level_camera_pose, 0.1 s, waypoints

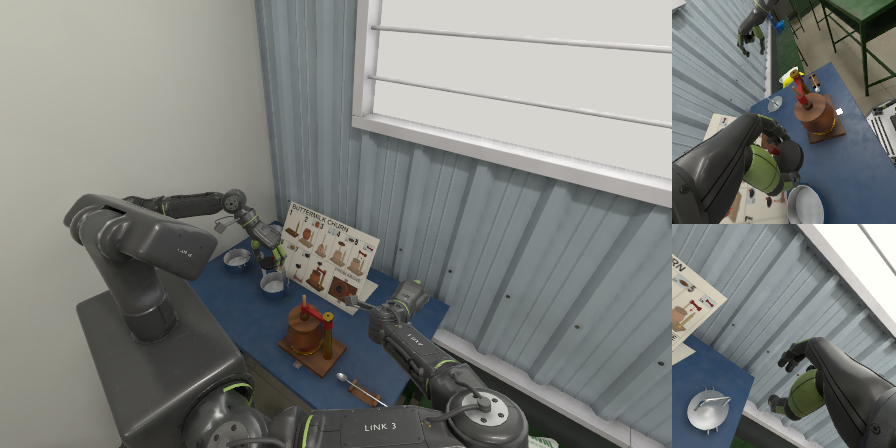R 212 679 590, 32 86 40, 47 -51 72, 44, tips 15 17 124, 24 76 125, 6 76 125, -10 40 66, -21 39 60. L -203 700 768, -1 100 0, -94 -1 34, 46, tips 15 -16 124, 24 -77 125, 7 -77 125, -10 -42 56, -22 -41 51. Base. Camera 961, 1 58 81, 100 -2 0
R553670398532586540547449572044t500500500i500500500m500500500r500500500l500500500 L449675442499600500406499534046t500500500i500500500m500500500r500500500l500500500 B500500500

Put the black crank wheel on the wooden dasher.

R553670397532586540547449572044t499500500 L458673433499600500421499561033t502471493i498515498m500515496l501501500
